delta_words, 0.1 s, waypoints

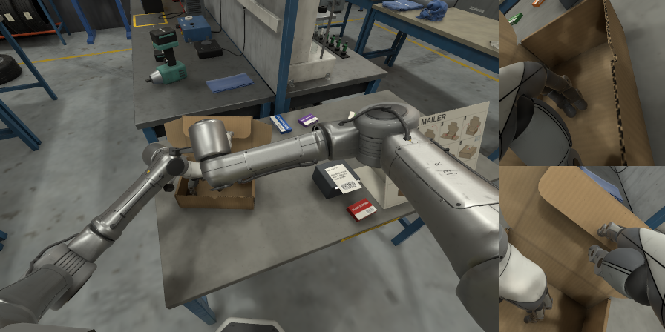R -96 515 457, 0 100 3, 2 -3 100, 41, tips 30 104 101, 29 155 104, 5 168 107, -19 156 105. L -156 678 467, 0 100 1, -94 1 -34, 73, tips 11 -6 134, 25 -95 135, 6 -95 135, -11 -43 71. Base. Head 3 49. Camera 696, 0 76 65, 100 0 0

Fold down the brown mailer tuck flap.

R down 5 away 11 tipnear 1 close 5t501500500i500500500m500490511r500500500 L left 1 down 13 near 1 tipright 1 close 1t500499500i500500500m500500501r500500500 B500500500 E497500
